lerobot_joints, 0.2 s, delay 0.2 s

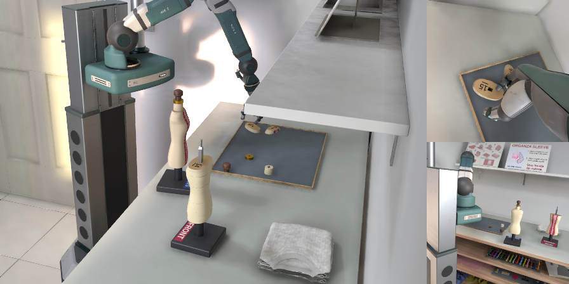R joints -54 52 102 11 0, 349 417 56, -22 -30 -93, 55 75 -37, 30, tips 16 16 125, 15 78 126, 6 44 74. Torso joints 730. Base. Camera 1542 -1178 861, -60 68 -42, 74 67 3
{"j1.pos": -53.6, "j2.pos": 51.8, "j3.pos": 102.1, "j4.pos": 11.1, "j5.pos": 0.0, "grip.pos": 31, "thumb_x.pos": 15.6, "thumb_y.pos": 15.7, "thumb_z.pos": 124.7, "index_x.pos": 15.4, "index_y.pos": 77.6, "index_z.pos": 125.6, "middle_x.pos": 6.3, "middle_y.pos": 43.8, "middle_z.pos": 74.4, "t1.pos": 729.9, "forward.pos": 0.0, "left.pos": 0.0, "turn_left.pos": 0.0}

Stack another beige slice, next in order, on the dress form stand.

{"j1.pos": -54.6, "j2.pos": 52.6, "j3.pos": 103.2, "j4.pos": 9.2, "j5.pos": 0.2, "grip.pos": 31, "thumb_x.pos": 15.4, "thumb_y.pos": 15.9, "thumb_z.pos": 124.7, "index_x.pos": 15.4, "index_y.pos": 77.8, "index_z.pos": 125.7, "middle_x.pos": 6.3, "middle_y.pos": 43.8, "middle_z.pos": 74.9, "t1.pos": 729.9, "forward.pos": 0.0, "left.pos": 0.0, "turn_left.pos": 0.0}
